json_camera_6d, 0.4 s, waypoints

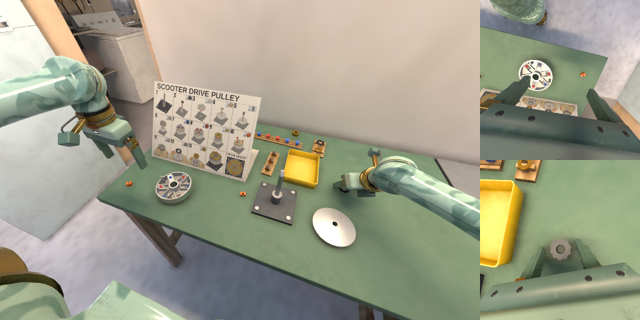R 375 91 629, 0 26 97, 100 1 0, 58. L -318 -4 493, 0 71 70, -94 -25 25, 110. Base. Camera 523, 0 -72 -70
{"right": {"position": [0.375, 0.091, 0.629], "rotation": [0.009, -0.965, 0.262, 1.000, 0.010, -0.001], "gripper": 0.058}, "left": {"position": [-0.318, -0.004, 0.493], "rotation": [-0.348, 0.659, -0.667, -0.937, -0.247, 0.245], "gripper": 0.110}, "base": [0.000, 0.000, 0.000]}

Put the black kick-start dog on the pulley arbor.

{"right": {"position": [0.375, 0.091, 0.630], "rotation": [0.009, -0.965, 0.261, 1.000, 0.009, -0.001], "gripper": 0.018}, "left": {"position": [-0.318, -0.004, 0.493], "rotation": [-0.348, 0.659, -0.667, -0.937, -0.247, 0.245], "gripper": 0.110}, "base": [0.000, 0.000, 0.000]}
